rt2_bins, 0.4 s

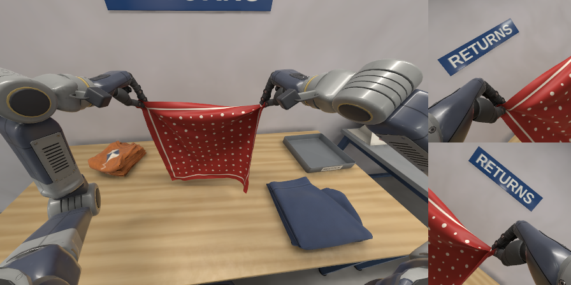R 522 -155 1283, 56 16 -81, 78 22 59, 0, tips 17 40 124, 24 47 125, 6 47 125, -10 43 56, -22 42 51. L 522 214 1281, 55 -21 -81, -79 19 -59, 0, tips 14 -40 124, 24 -48 125, 6 -47 125, -10 -43 56, -22 -42 51. Base. Head 0 40. Camera 119 0 1464, 76 0 -65, 0 -100 0

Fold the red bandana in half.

0 128 128 128 128 128 128 254 128 128 128 128 128 128 128 128 128 128 128 128 128 128 128 128 128 128 128 128 128 255 128 128 128 128 128 128 128 128 128 128 128 128 128 128 128 128 128 128 128 128
